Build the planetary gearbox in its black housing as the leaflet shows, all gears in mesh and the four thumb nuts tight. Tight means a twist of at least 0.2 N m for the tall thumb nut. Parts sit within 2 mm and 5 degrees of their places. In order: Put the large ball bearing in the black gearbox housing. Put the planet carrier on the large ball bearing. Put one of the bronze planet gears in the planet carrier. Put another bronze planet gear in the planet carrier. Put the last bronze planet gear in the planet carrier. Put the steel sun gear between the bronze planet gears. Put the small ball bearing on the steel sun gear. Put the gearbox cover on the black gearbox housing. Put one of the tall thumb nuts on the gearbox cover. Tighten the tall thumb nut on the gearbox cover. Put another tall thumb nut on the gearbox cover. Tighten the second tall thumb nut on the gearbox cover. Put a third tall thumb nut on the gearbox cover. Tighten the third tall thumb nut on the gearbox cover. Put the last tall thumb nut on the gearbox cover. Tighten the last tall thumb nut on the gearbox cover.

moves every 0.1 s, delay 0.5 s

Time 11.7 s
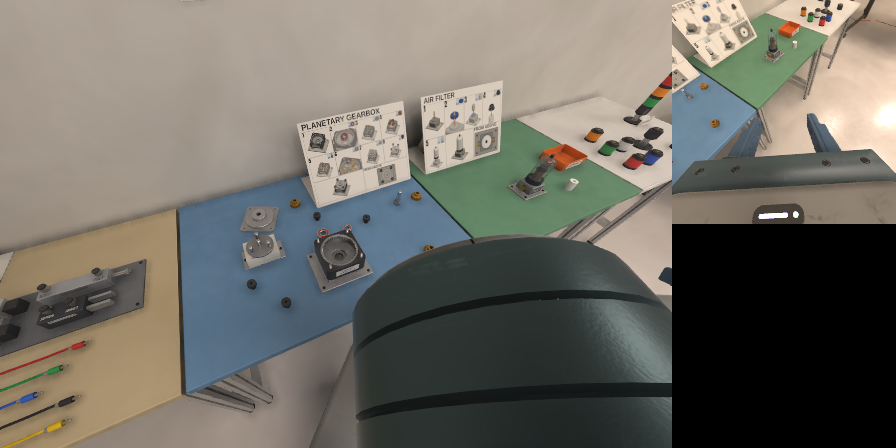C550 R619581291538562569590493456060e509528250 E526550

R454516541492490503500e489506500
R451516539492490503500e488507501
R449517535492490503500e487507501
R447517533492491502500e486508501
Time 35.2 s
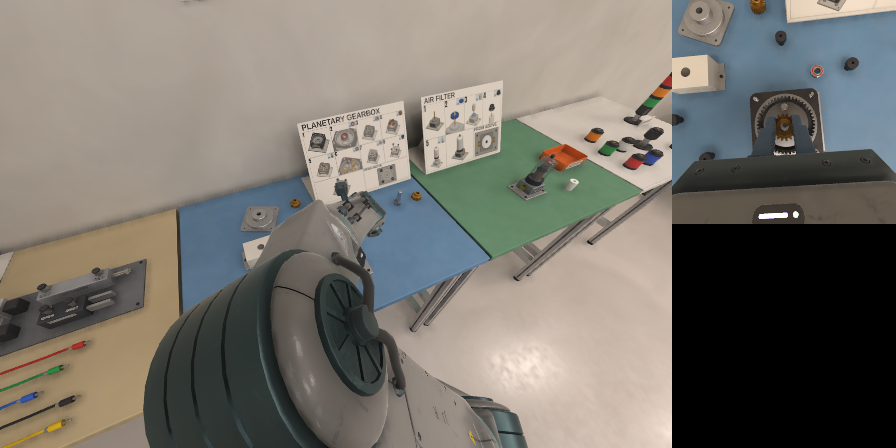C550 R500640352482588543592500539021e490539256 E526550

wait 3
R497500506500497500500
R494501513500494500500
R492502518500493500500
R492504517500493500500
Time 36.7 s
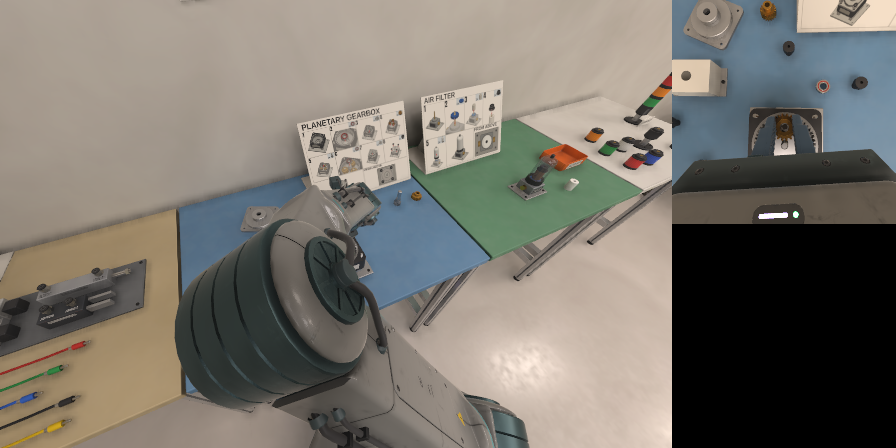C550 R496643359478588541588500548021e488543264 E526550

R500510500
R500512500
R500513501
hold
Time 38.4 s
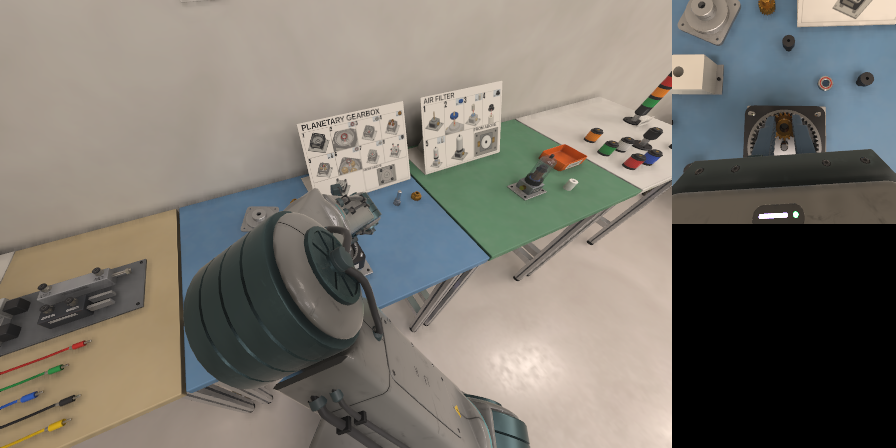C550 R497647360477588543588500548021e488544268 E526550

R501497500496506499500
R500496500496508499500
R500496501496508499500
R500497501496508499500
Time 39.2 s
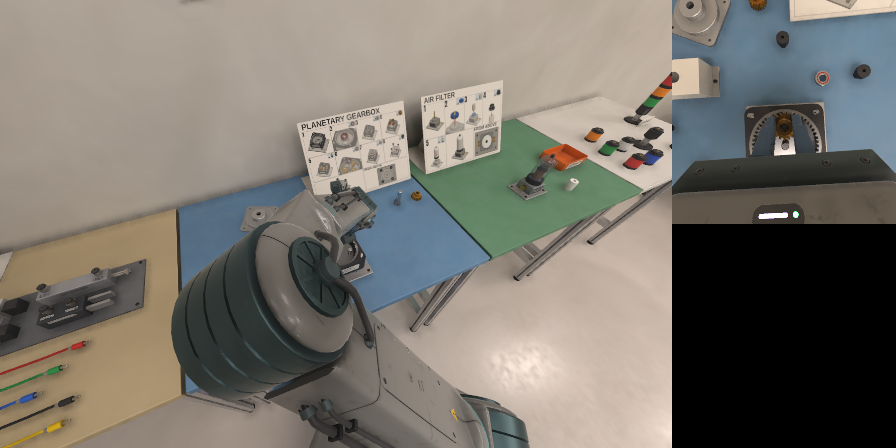C550 R497646359482590539592501540021e486545265 E526550

hold
hold
R500503500
R500505500500500500508
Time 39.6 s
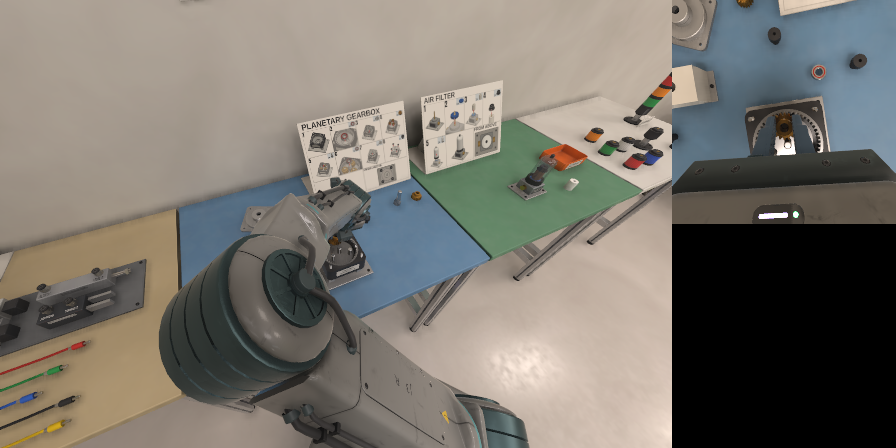C550 R497646359486592535595502532021e482548265 E526550

R500507500e501500504
R500508500
R500509500
R501509500
R501506500
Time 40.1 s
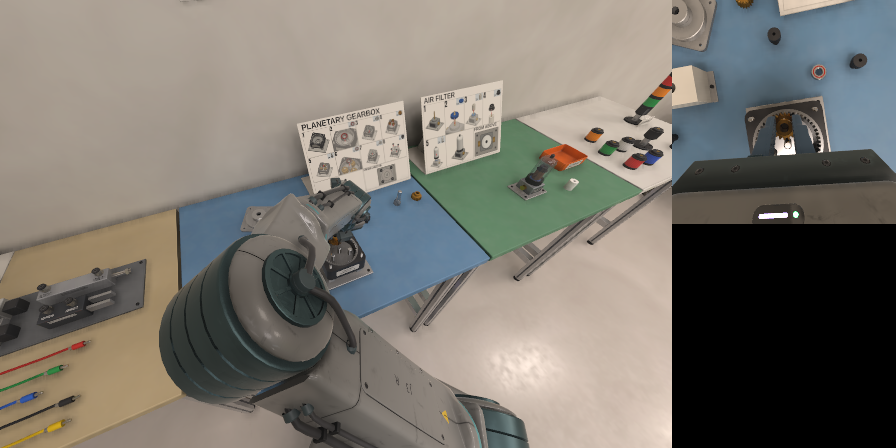C550 R497647359486592536595502532021e482549266 E526550

hold
hold
R500500500500500500510
R500500500500500500509
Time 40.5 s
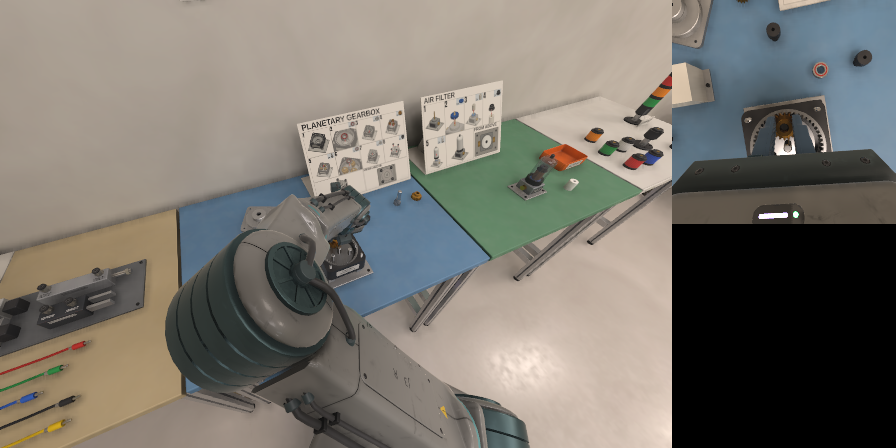C550 R497650359486592536595502532021e482549267 E526550

hold
hold
hold
R500494500
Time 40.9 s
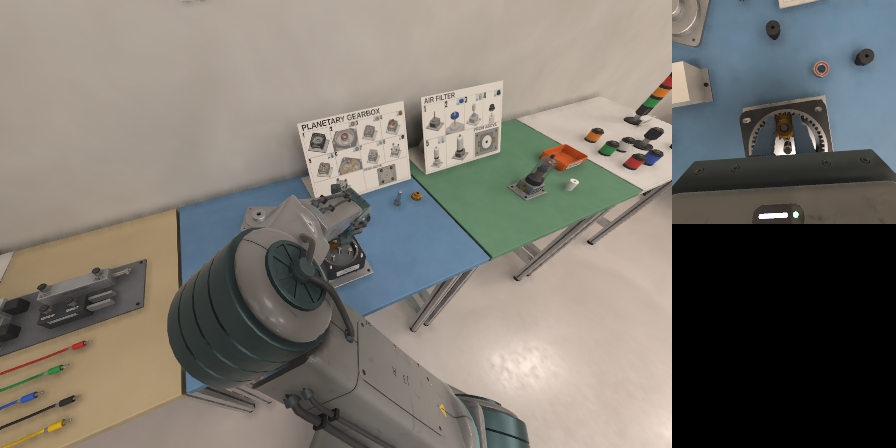C550 R497651359486592536595502532021e482550268 E526550

R500487500
R501475500
R503469502500501500516
R511470509500502500500
R521479518501503500500
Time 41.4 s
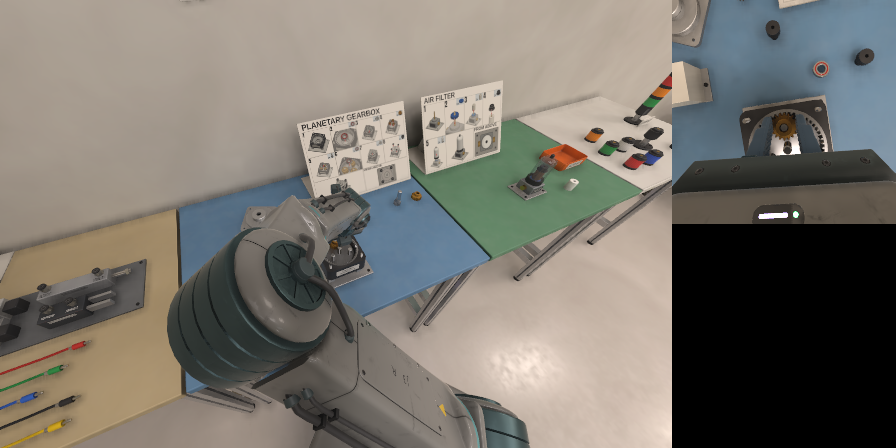C550 R497651359486592536595502532030e482550268 E526550

R534492529502505500500
R542502537502507500500
R547508540502508500500
R547509541502508501500
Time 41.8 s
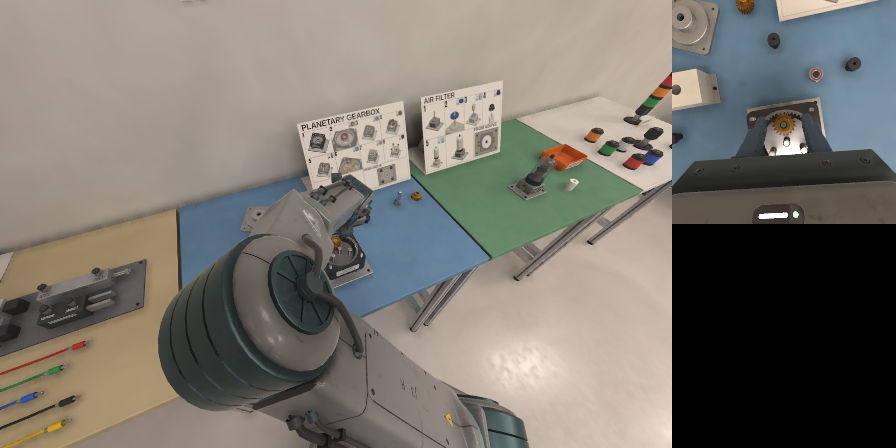C550 R498641360486592536595502531046e484547264 E526550

R548509541503507500500
R548509541503507500500e519517545
R548509541503508500500e521518544
R549509541503508500500e522520543
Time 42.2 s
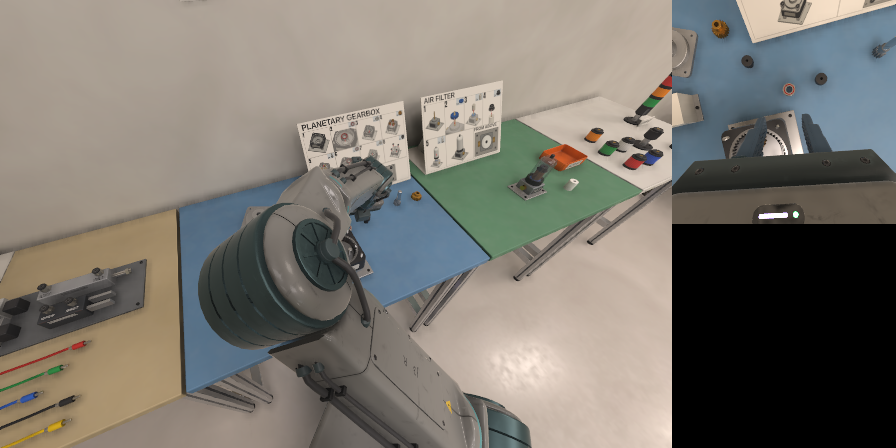C550 R512638372489592539597501524046e486548273 E526550

R548509541503508500500e523523542
R548510541502508500500e525525540
R548509541503508500500
R548509541503507499500
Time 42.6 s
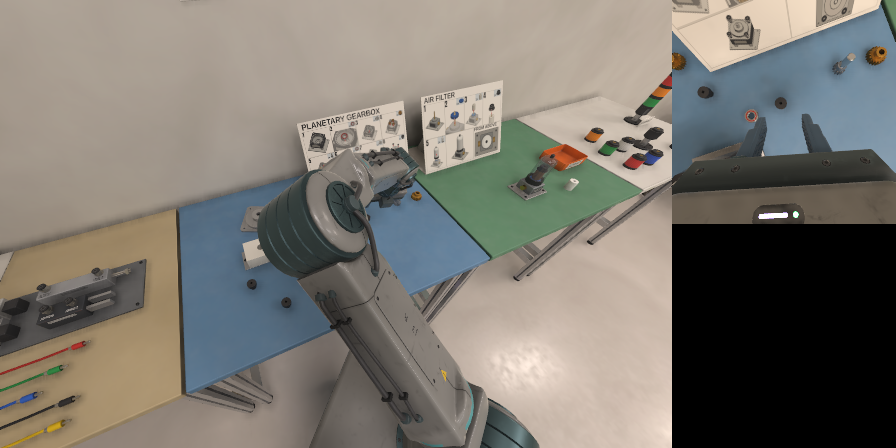C550 R531642389493590542599501514046e492554292 E526550

R548509541503507499500
R547509541503508499500
R544512538503507500500
R537515533503506500500
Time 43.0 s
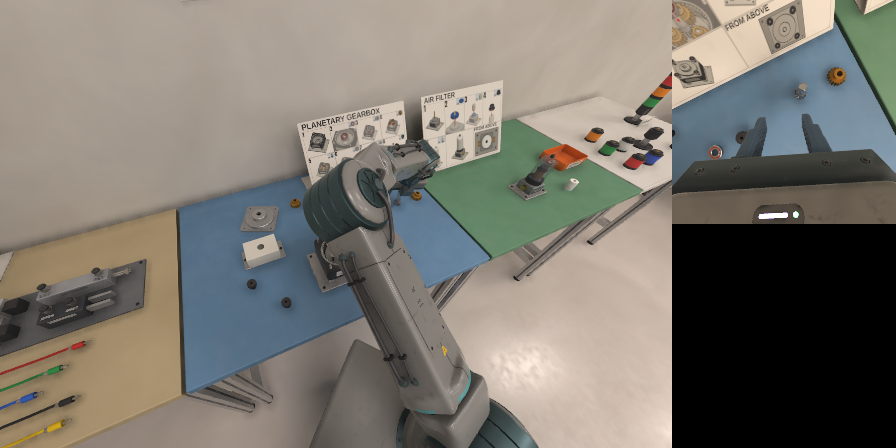C550 R551646405498589545600501503046e502563309 E526550

R523520521502504500500
R509523509
R500515502
R500506500
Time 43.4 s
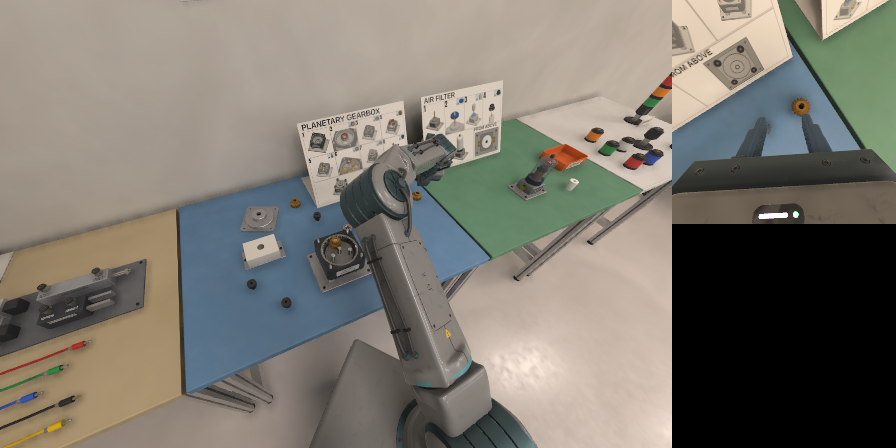C550 R570649421504588548600500492046e515576323 E526550

hold
hold
hold
hold
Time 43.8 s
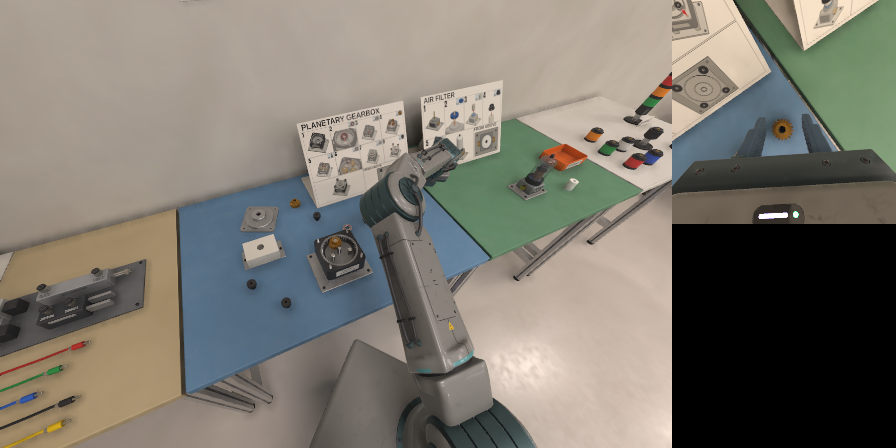C550 R579658429506587549599500488046e524586331 E526550

R498508498500500500488
R496517497
R496524497
R498522498
R500514498
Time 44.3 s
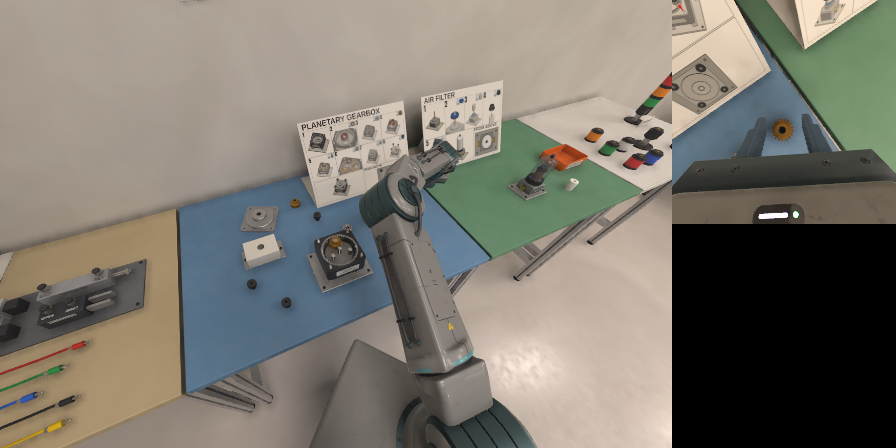C550 R578658429506587550599500488046e524586331 E526550

R500505500500500500466
hold
hold
hold
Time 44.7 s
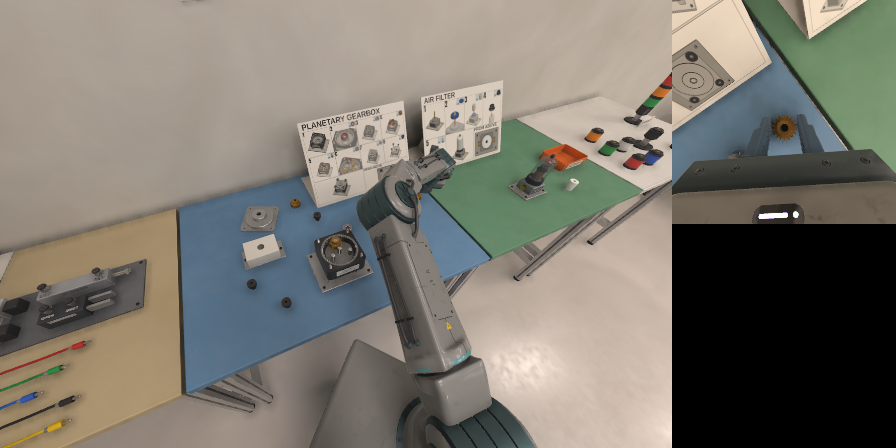C550 R577665428506587550599500488034e523588331 E526550

hold
Re505493499
Re509487498
R500500500e510486498
R499491499e503489497
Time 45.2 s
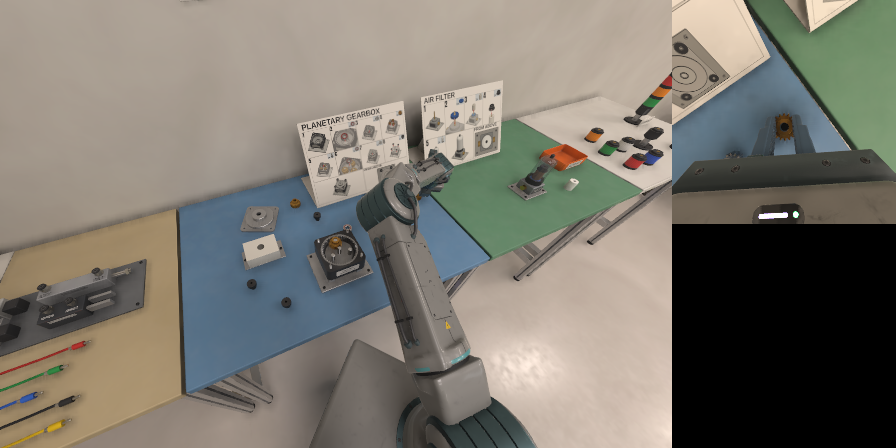C550 R577667428506587550599500488021e523590332 E526550

R498480497e497488495
R490472484500497500500e486476487
R479472468500494500500e478461477
R470475454500492500500
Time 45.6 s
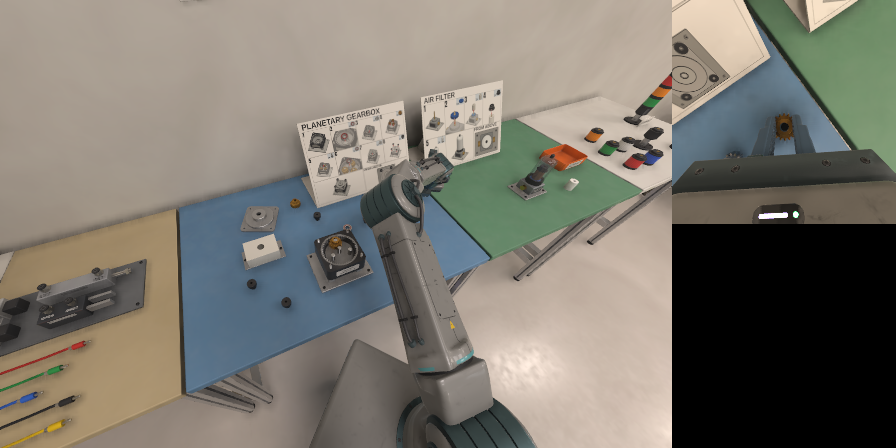C550 R577667428506587550599500488021e525588331 E526550

R466478447500492500500
R465480445500491500500
R464481444499491500500
R465481445499491500500e487456454
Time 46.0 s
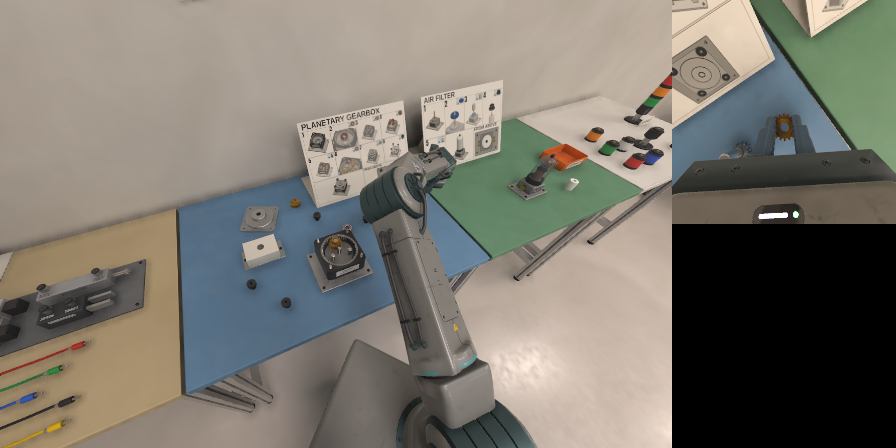C551 R574660423505587550600500490021e524582329 E526550

R465481445499491500500
R465480445500490500500
R464481444500490500500
R463482445499491500500e505463444
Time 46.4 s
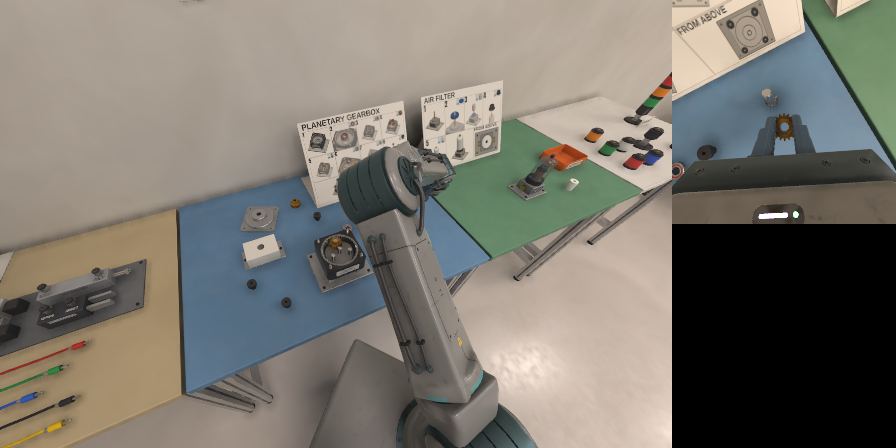C550 R561651403499586551600500502021e514562315 E526550

R462484447499491500500e512466443
R459487451499491500500e515471445
R455492454500490500500
R451496458500490500500
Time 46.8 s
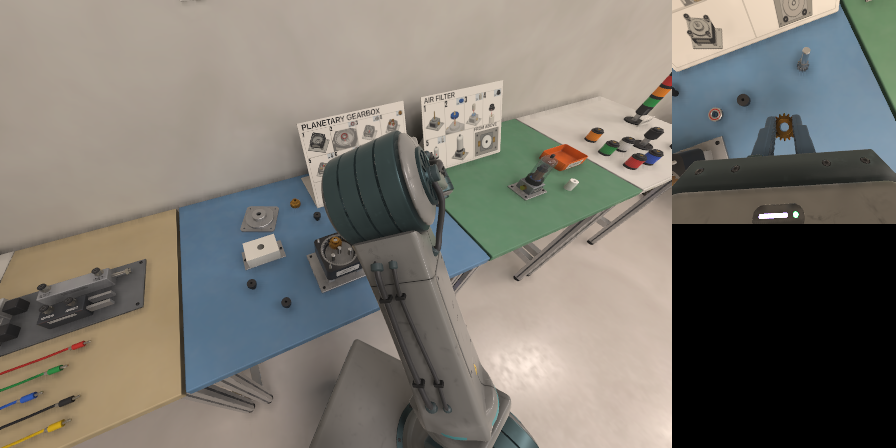C550 R547644381493586550599500515021e509545295 E526550

R447501461500491500500
R445504465499491501500e509492472
R446505468500492501500e506495479
R458504475500493500500e502497486
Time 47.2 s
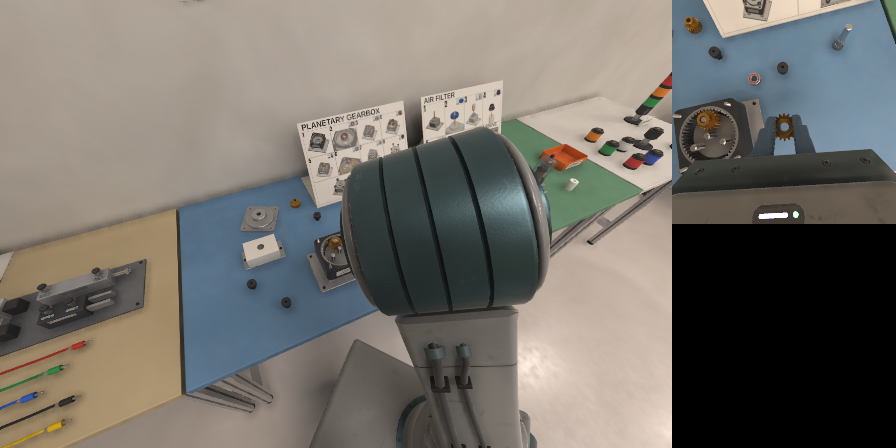C550 R531638361487587548596500527021e513531272 E526550

R471503483500495500500e499499491
R485501492e499500496
R494500497e500500498
Re501500500
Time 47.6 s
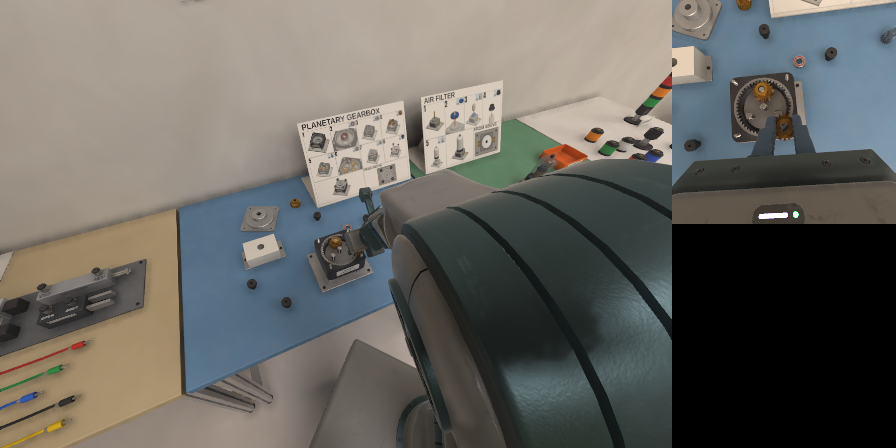C550 R509638345480587546592500539021e518526257 E526550

hold
hold
R498500505500497500500
R495500511500493500500
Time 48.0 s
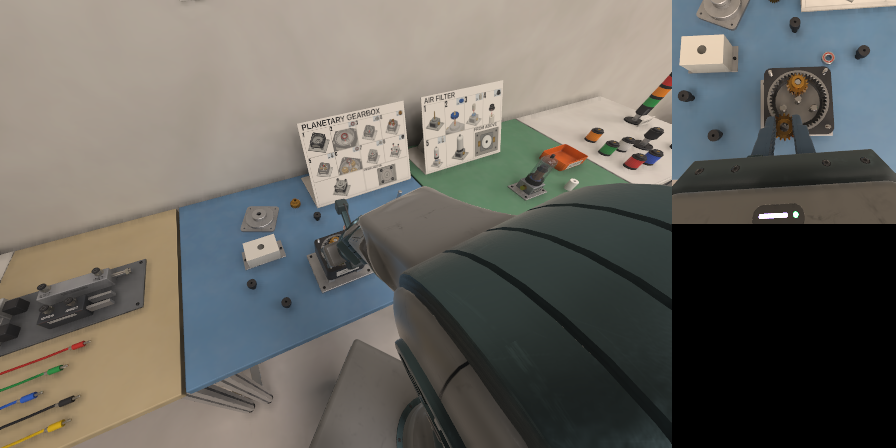C550 R499640339478587545590500544021e518525252 E526550

R492501517500489500500
R492502518500488500500
R494504513500492500500
R497507506500496500500
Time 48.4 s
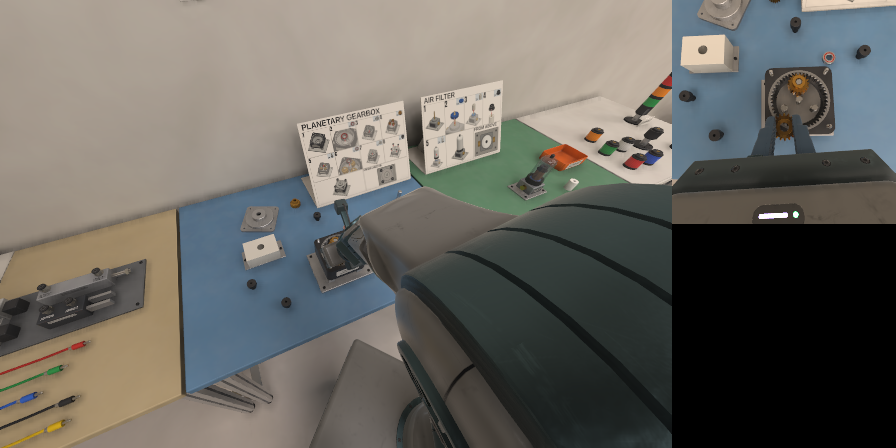C550 R498640340477587545589500545021e517525253 E526550

R499508500
R501508499
R501508500
R501508500500500500507
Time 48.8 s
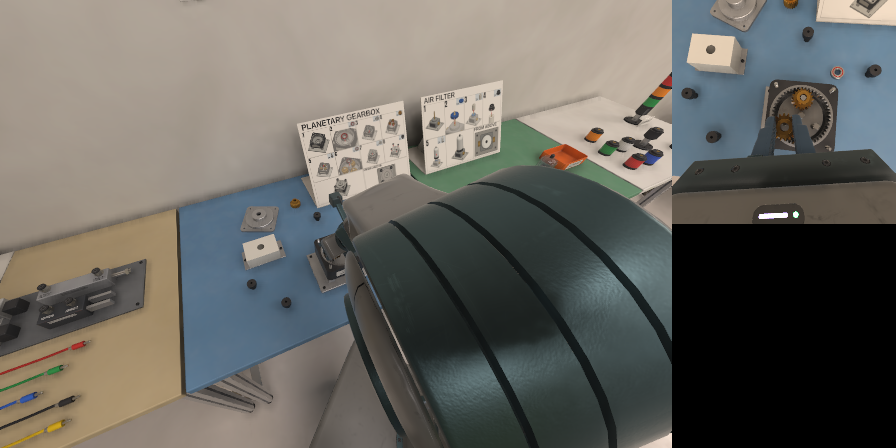C550 R496640346472587541582500557021e513527258 E526550

R501509500
R501510500
R501511500
R501510500e495505507
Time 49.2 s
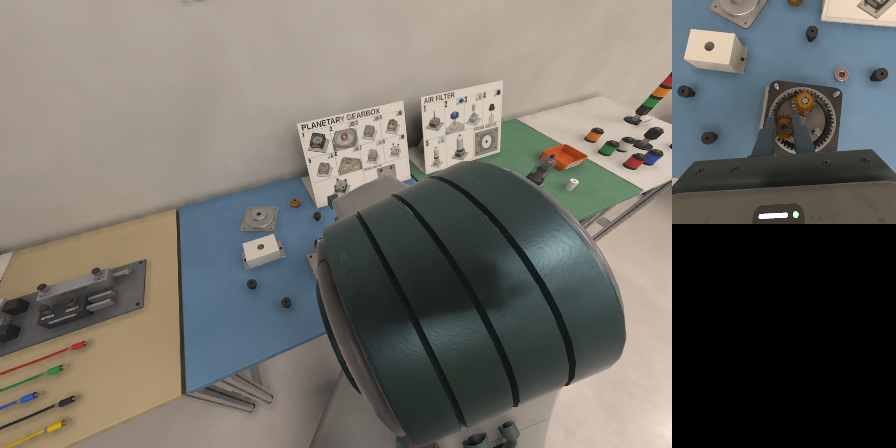C550 R495644346471587541581500558021e510529261 E526550

R501507500e498503505
hold
hold
hold
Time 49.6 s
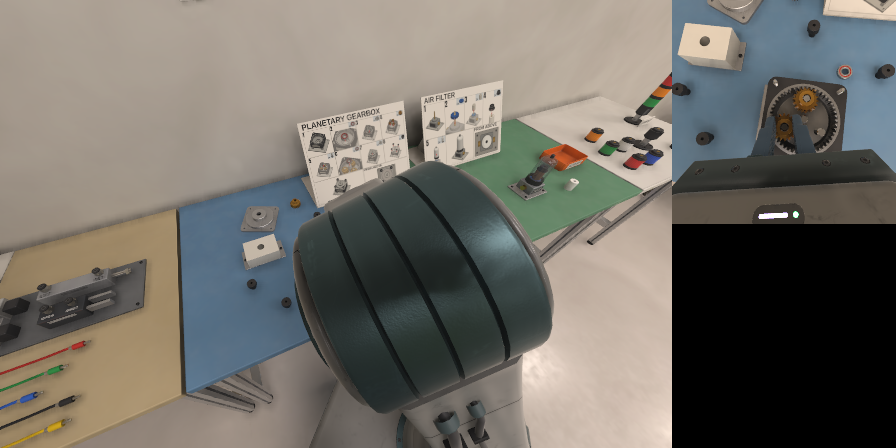C550 R495648346471587540581500558022e507531264 E526550

R500500500500500500510
R500500500500500500508
hold
hold
R501497501
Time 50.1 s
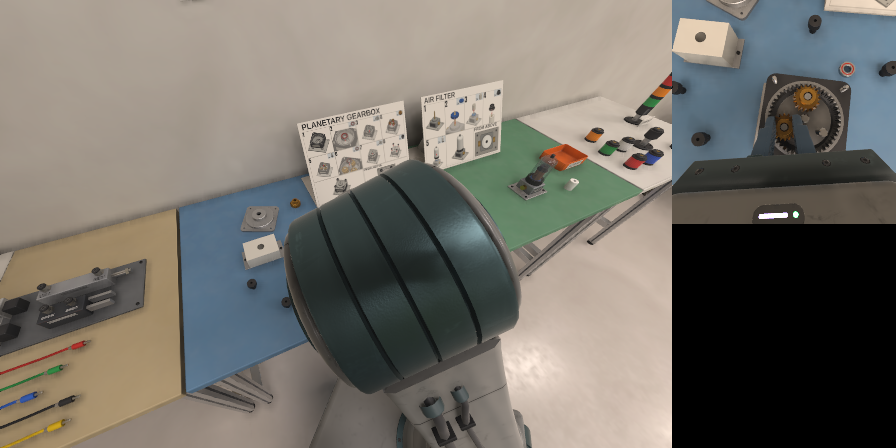C550 R495650346471587541581500558022e505532265 E526550

R501491501
R499480502
R498470503
R493471512500501500516
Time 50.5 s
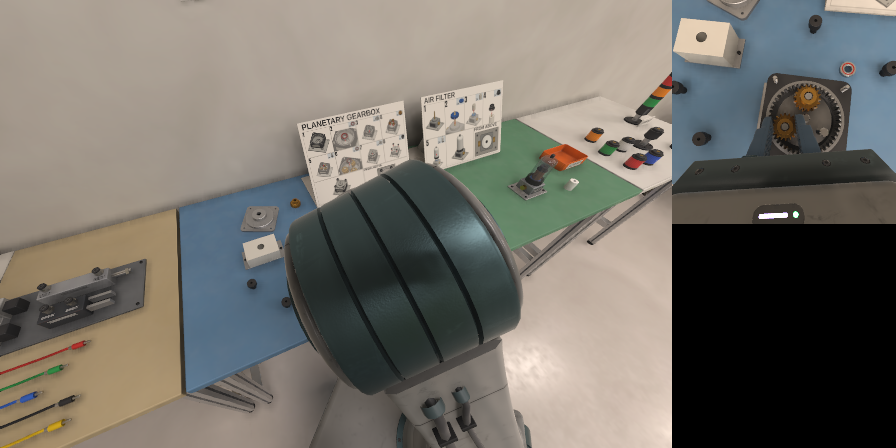C550 R495650346471587540581500558029e505532265 E526550

R487484527500502500500e488506504
R479500542501503500500e468520522
R474511552501503501500e459530533
R472516556501503501500e458537538
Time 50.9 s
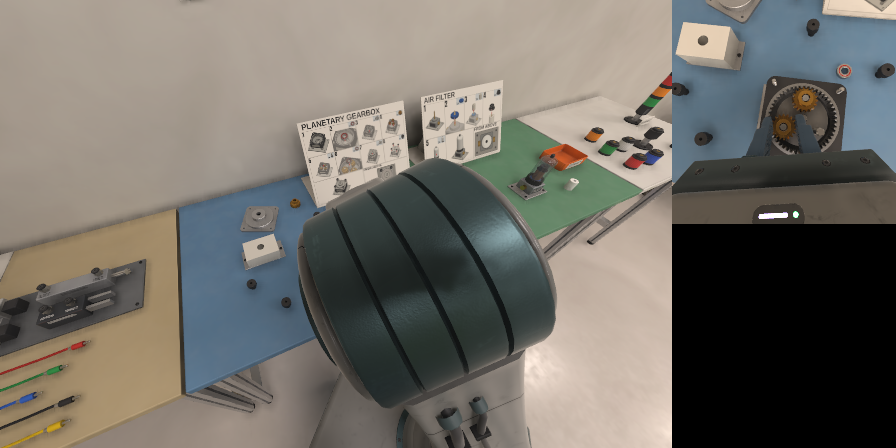C550 R495646347471587541581500558030e508531263 E526550

R471518557501503501500e463541540
R472519558501503501500e466545538
R472518558501503501500e465552535
R471519558502503500500
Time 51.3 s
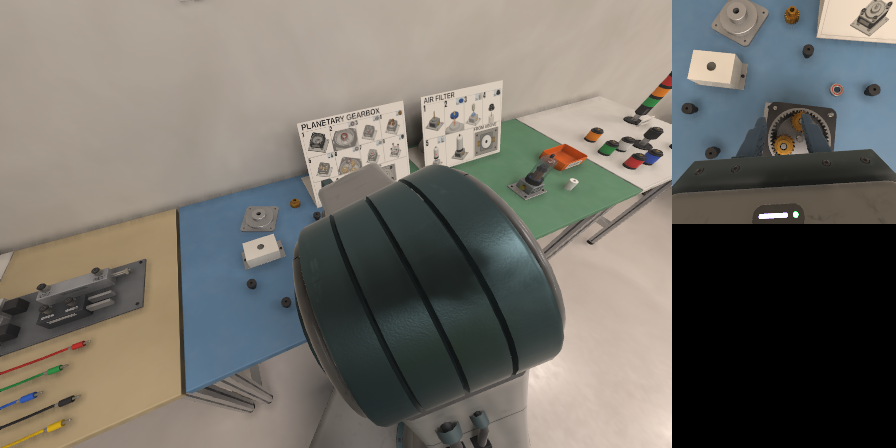C550 R490639356472587541583500556046e505532264 E526550

R471518558502503500500
R472517558502503501500
R473517556502503501500
R476515547501503501500
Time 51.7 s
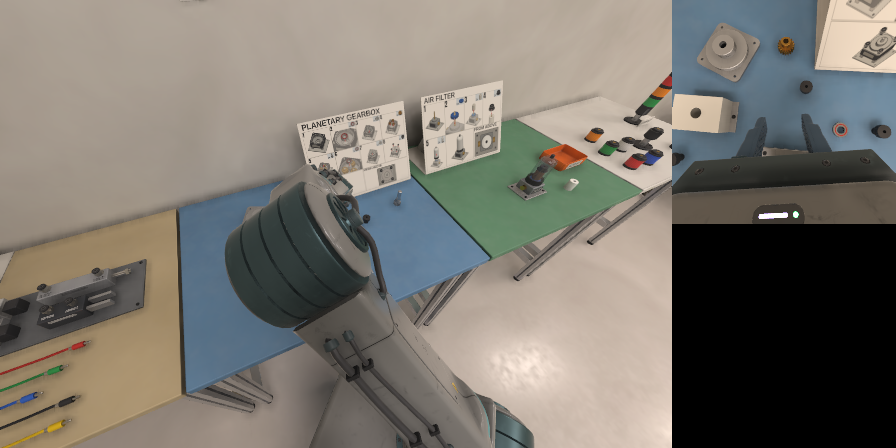C550 R478647382473586543585500552046e485554283 E526550

R483511533501502501500
R491505519
R496501508
hold
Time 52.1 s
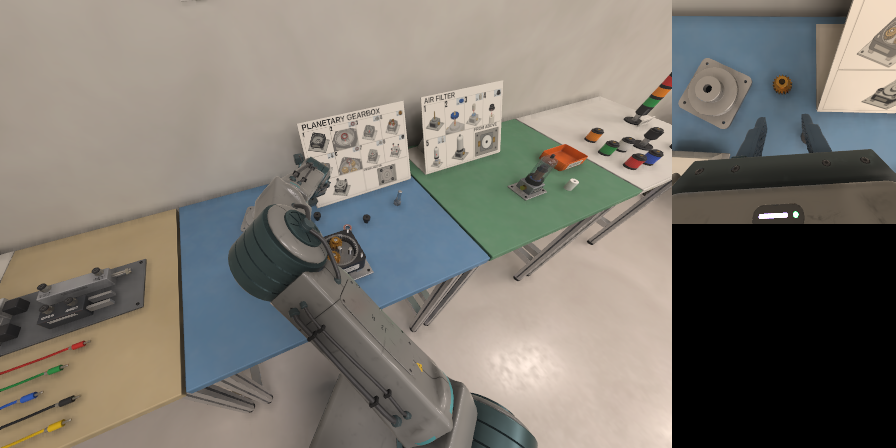C550 R468653402475586545587500549046e480570294 E526550

hold
hold
R498508501500500500488
R495517502
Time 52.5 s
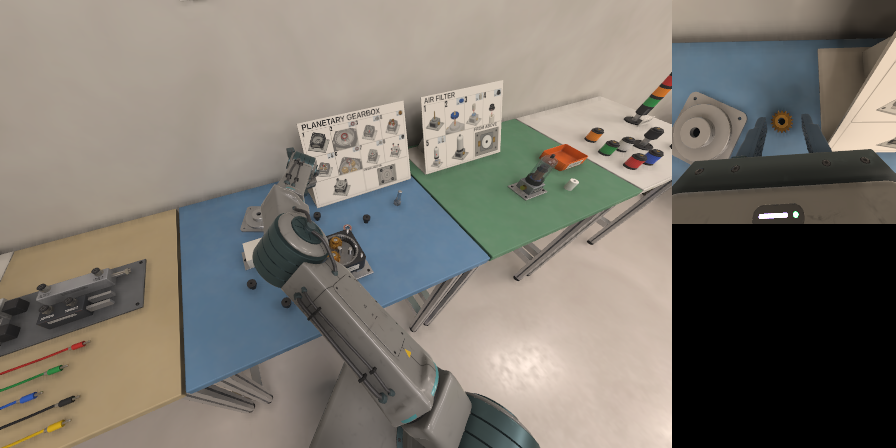C550 R461658416476585546588500547046e480585304 E526550

R496523501
R497520500
R500513500
R500505500501500501466
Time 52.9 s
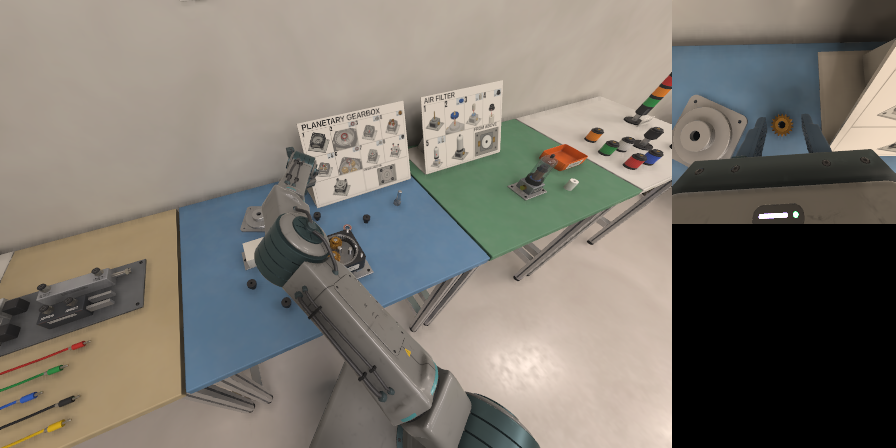C550 R460659417475585547588500547033e480586305 E526550

hold
R500500499500500500500
hold
R500499500
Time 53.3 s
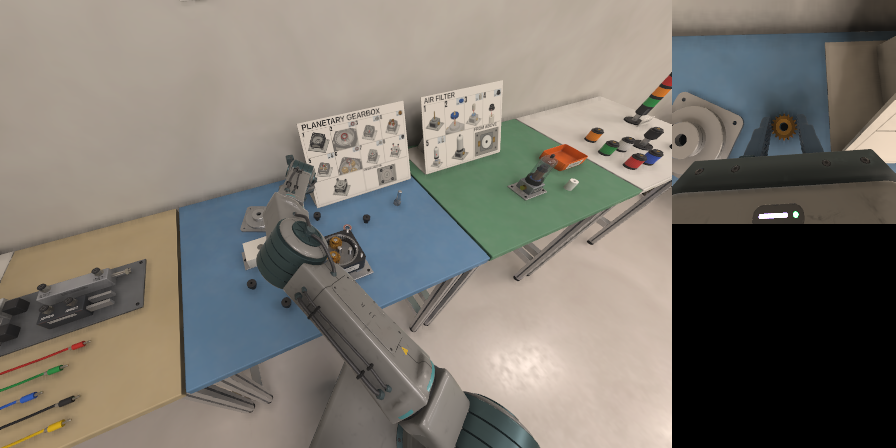C550 R459666418476585547588500547034e480590306 E526550

R500492500
R500483500
R503472495
R509465488
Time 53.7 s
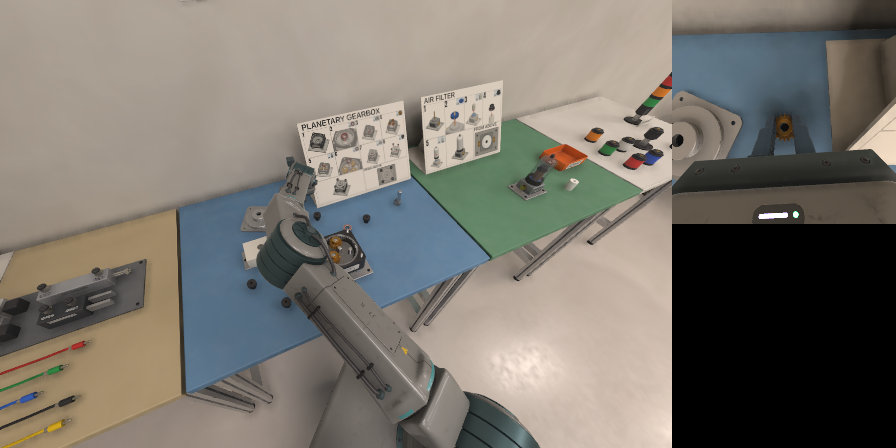C550 R459667418475585547589500547021e480591306 E526550

R519466474500502500500e499458476
R527472462
R532478453500503500500
R534480451
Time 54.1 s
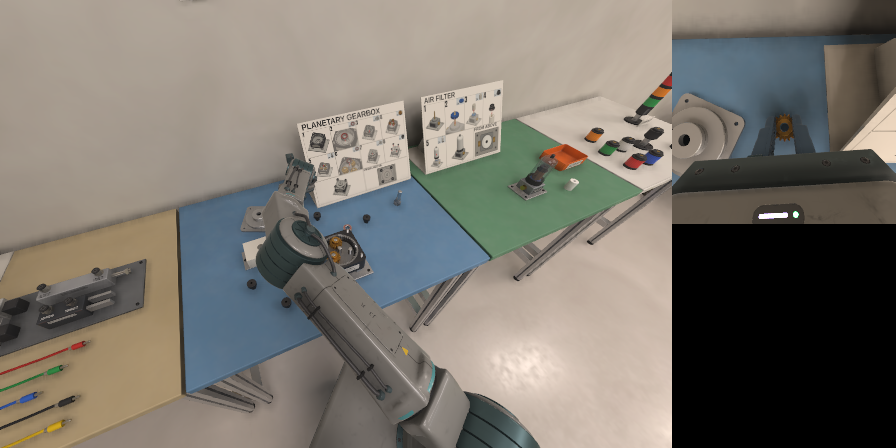C550 R459663418475585547588500547021e480590306 E526550

R535480450499503500500
R535479451499503500500
R535479451499503499500
R535480451499503499500e522459463
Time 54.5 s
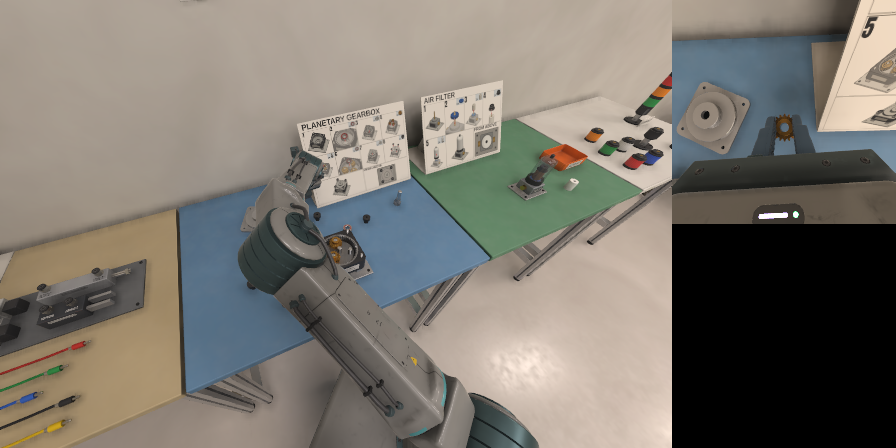C550 R467651406476584548589500545021e480574297 E526550

R535483450500503499500e527461463
R535487450500503500500
R535493450
R535499451499503500500
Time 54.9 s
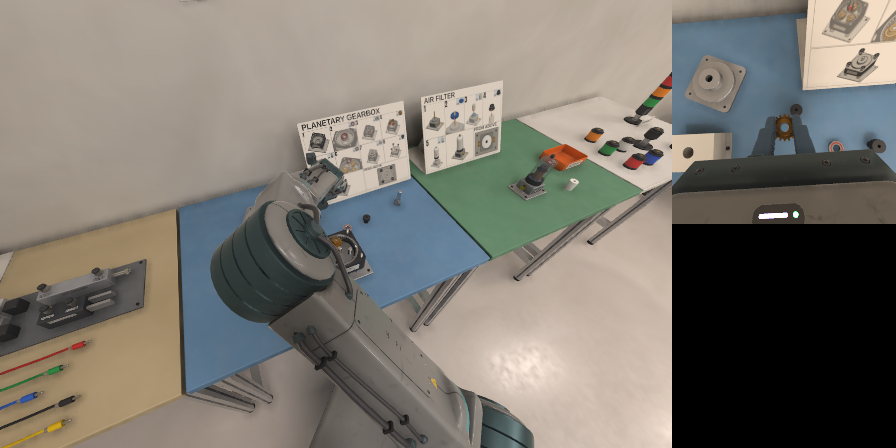C550 R482642384478585549591500541021e484552278 E526550

R535505452
R531508455500503500500e543476481
R524508466e538482488
R516506478e526489493
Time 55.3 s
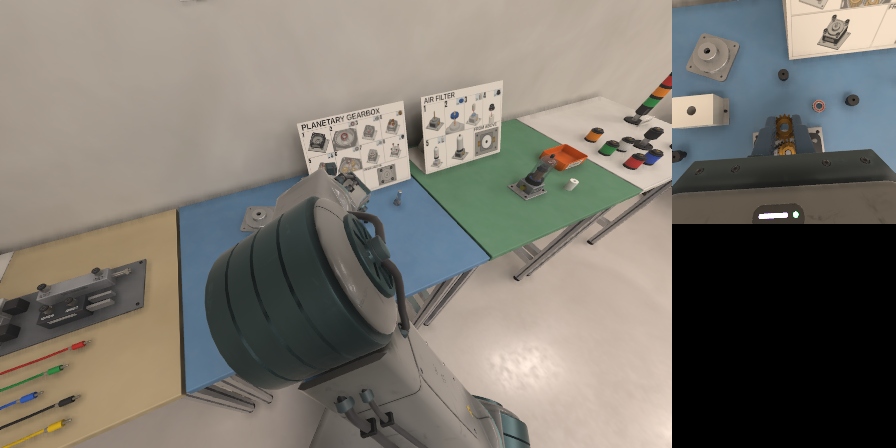C550 R494636366480584550593500538021e493540266 E526550

R508503490499501499500e511496497
hold
hold
hold
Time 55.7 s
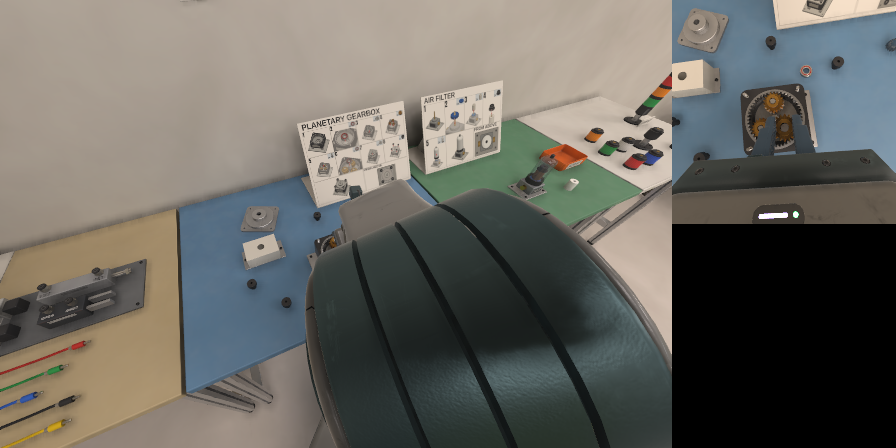C550 R507638348481584550594501534021e509529256 E526550

hold
R498499507501502500500
R496500514501504500500
R494502519500506500500
